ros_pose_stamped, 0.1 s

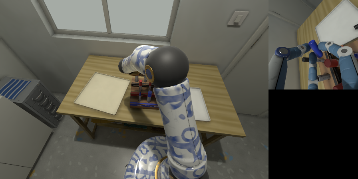R 518 47 245, 28 -84 -47, -23 41 -88, 16, tips 0 -15 146, 18 10 147, -12 6 146. Base. Camera 15 161 751, 61 8 -79, 13 -99 0
pose: {position: {x: 0.5181, y: 0.0471, z: 0.2453}, orientation: {x: -0.175, y: 0.838, z: -0.514, w: 0.059}}
gripper: {position: 0.0163}
thumb: {thumb_x: 0.0000, thumb_y: -0.0150, thumb_z: 0.1459}
index: {index_x: 0.0178, index_y: 0.0100, index_z: 0.1466}
middle: {middle_x: -0.0117, middle_y: 0.0057, middle_z: 0.1458}
base: {forward: 0.0000, left: 0.0000, turn_left: 0.000}

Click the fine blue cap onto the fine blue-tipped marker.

pose: {position: {x: 0.5058, y: 0.0785, z: 0.2454}, orientation: {x: -0.229, y: 0.792, z: -0.563, w: 0.063}}
gripper: {position: 0.0015}
thumb: {thumb_x: 0.0000, thumb_y: -0.0128, thumb_z: 0.1451}
index: {index_x: 0.0121, index_y: 0.0074, index_z: 0.1442}
middle: {middle_x: -0.0080, middle_y: 0.0051, middle_z: 0.1442}
base: {forward: 0.0000, left: -0.0002, turn_left: 0.000}
